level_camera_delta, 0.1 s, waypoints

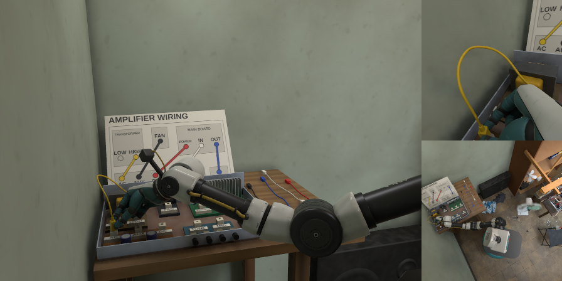R -243 385 808, -63 69 -36, -47 3 88, 1, tips 14 35 124, 18 56 126, 7 45 62, -10 43 56, -22 42 51. Base. Camera 440, -1 22 98, 100 2 0

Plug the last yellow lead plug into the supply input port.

R503496503499501499507t500494500i499506500m500500501r500500500l500500500 B500500500
